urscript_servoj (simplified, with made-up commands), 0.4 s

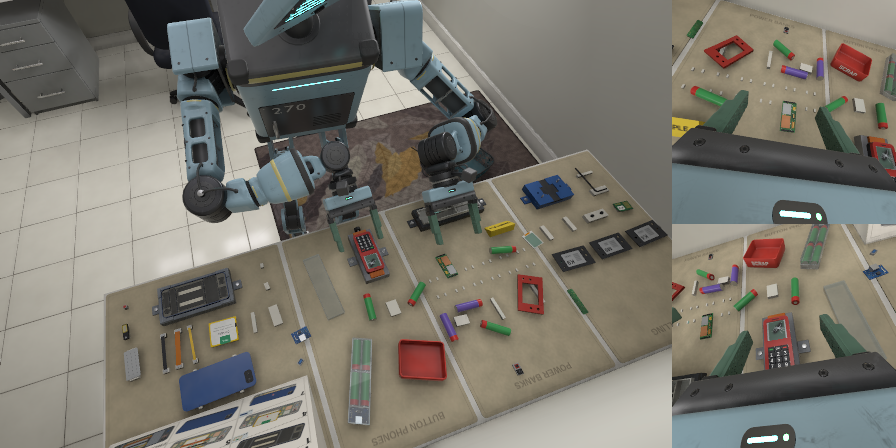R joints 96 9 -86 112 -164 97 86, 513 56 91, 81 12 -58, 14 -99 -1, 90. L joints 53 47 -29 130 -164 83 51, 551 289 97, 83 8 -56, 9 -100 0, 90. Torso joints 408. Camera 926 -66 869, -52 8 -85, 20 98 -3
right: servoj([1.6839, 0.1601, -1.5014, 1.9626, -2.8537, 1.6884, 1.4972])
right: rq_move(46)
left: servoj([0.9244, 0.8164, -0.5082, 2.2689, -2.8705, 1.4426, 0.8888])
left: rq_move(46)
set_torso([0.408])

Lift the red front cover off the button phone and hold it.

right: servoj([1.7491, 0.0919, -1.5759, 1.8940, -2.8104, 1.6867, 1.5812])
left: servoj([0.9573, 0.8416, -0.5586, 2.2572, -2.8654, 1.4368, 0.9317])
